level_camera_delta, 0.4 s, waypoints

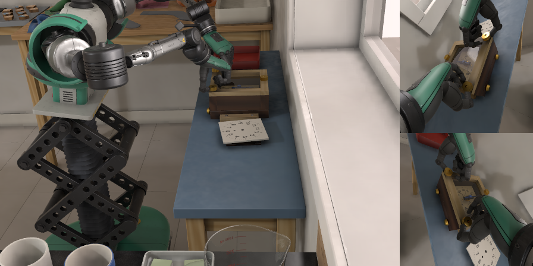R 7 609 1430, 0 100 0, 78 0 62, 19, tips 20 22 107, 17 68 108, 6 44 74, -10 41 66, -21 39 60. L 24 612 1582, 0 100 0, -67 0 74, 17, tips 15 -24 106, 17 -69 107, 6 -43 74, -10 -40 66, -21 -39 59. Base. Camera 1552, -3 47 88, 100 7 0

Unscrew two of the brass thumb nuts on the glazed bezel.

R503500486500500499496t496504498i500501500m500500500r500500500l500500500 L486499496500500500501t503500500i500499500m500500500r500500499l500500500 B500500500
